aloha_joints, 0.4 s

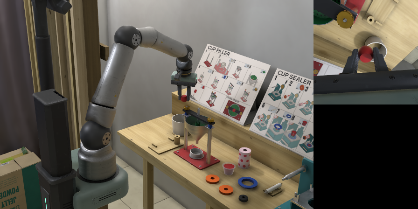R joints -19 26 -9 92 7 57 152, 580 130 242, 8 6 -100, -58 81 0, 29. Torso joints 503. Camera -679 -1346 1075, 55 73 -41, 80 -60 0
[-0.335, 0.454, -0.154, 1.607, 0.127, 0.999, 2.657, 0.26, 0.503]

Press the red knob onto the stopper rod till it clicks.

[-0.241, 0.327, -0.225, 1.675, 0.134, 1.060, 2.618, 0.00, 0.503]
